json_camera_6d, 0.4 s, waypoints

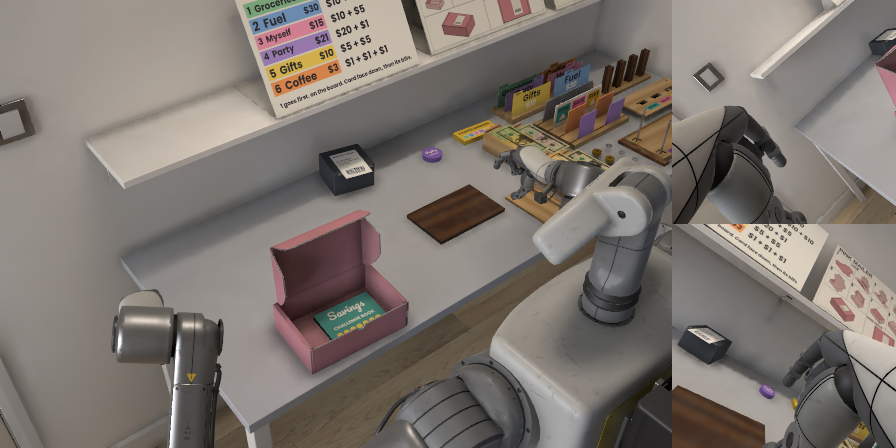R 399 -103 1723, -29 38 88, -39 -89 25, 43, tips 12 10 134, 17 92 135, 7 47 80, -11 44 72. L -292 189 1206, -5 62 78, 36 75 -56, 34, tips 13 -16 134, 16 -85 135, 7 -47 80, -11 -43 71. Base. Camera 1198, -3 -77 -63
{"right": {"position": [0.399, -0.103, 1.723], "rotation": [-0.874, 0.272, -0.403, -0.391, -0.885, 0.251], "gripper": 0.043, "thumb": [0.012, 0.010, 0.134], "index": [0.017, 0.092, 0.135], "middle": [0.007, 0.047, 0.080], "ring": [-0.011, 0.044, 0.072]}, "left": {"position": [-0.292, 0.189, 1.206], "rotation": [0.933, -0.249, 0.260, 0.356, 0.746, -0.563], "gripper": 0.034, "thumb": [0.013, -0.016, 0.134], "index": [0.016, -0.085, 0.135], "middle": [0.007, -0.047, 0.080], "ring": [-0.011, -0.043, 0.071]}, "base": [0.000, 0.000, 0.000]}

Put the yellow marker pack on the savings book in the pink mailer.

{"right": {"position": [0.400, -0.103, 1.724], "rotation": [-0.874, 0.270, -0.404, -0.390, -0.886, 0.252], "gripper": 0.043, "thumb": [0.012, 0.010, 0.134], "index": [0.017, 0.091, 0.135], "middle": [0.007, 0.047, 0.081], "ring": [-0.011, 0.043, 0.072]}, "left": {"position": [-0.291, 0.188, 1.206], "rotation": [0.933, -0.248, 0.261, 0.356, 0.746, -0.563], "gripper": 0.034, "thumb": [0.012, -0.016, 0.134], "index": [0.016, -0.085, 0.135], "middle": [0.007, -0.047, 0.080], "ring": [-0.011, -0.043, 0.072]}, "base": [0.000, -0.066, -0.001]}
